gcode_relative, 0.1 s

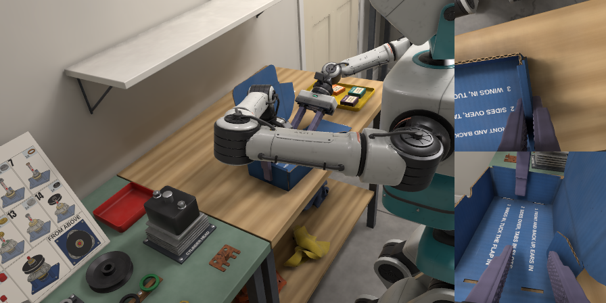R 474 -107 38, 8 84 -53, 100 -9 0, 49. L 456 93 35, 0 0 -100, 10 99 0, 8. Base. Camera -83 848 761, 56 -61 -56, -79 -59 -15

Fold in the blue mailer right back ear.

T1 G91 G1 X-3.2 Y-2.2 Z0.5 A0.0 B0.0 C0.0 S49.6
T2 G91 G1 X0.0 Y0.0 Z0.0 A0.0 B0.0 C0.0 S4.8
